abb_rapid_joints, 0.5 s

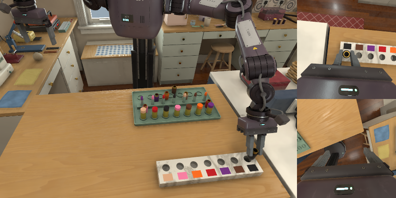R joints -16 140 24 107 -73 45 132, 445 -322 1184, 0 0 -100, 0 -100 0, 110. L joints 99 54 -123 55 -44 7 -64, 668 545 962, 46 14 -88, 29 -96 0, 24. Torso joints 771. Base. Camera 1072 242 1500, -74 -13 -66, -18 98 1
T_ROB_R: MoveAbsJ [-16.0,139.9,24.3,106.6,-72.7,44.8,132.2], vmax, fine, tool0;
T_ROB_R: g_MoveTo 110.0;
T_ROB_L: MoveAbsJ [98.7,53.8,-122.8,54.5,-44.1,7.5,-64.2], vmax, fine, tool0;
T_ROB_L: g_MoveTo 23.7;
Set_torso [771.2];
Set_base [0.0,0.0,0.0];

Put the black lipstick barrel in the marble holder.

T_ROB_R: MoveAbsJ [-16.1,140.0,24.3,106.6,-72.7,44.9,132.2], vmax, fine, tool0;
T_ROB_L: MoveAbsJ [98.7,53.6,-122.7,54.6,-44.3,7.5,-64.0], vmax, fine, tool0;
T_ROB_L: g_MoveTo 0.4;
Set_base [0.1,-0.2,0.0];
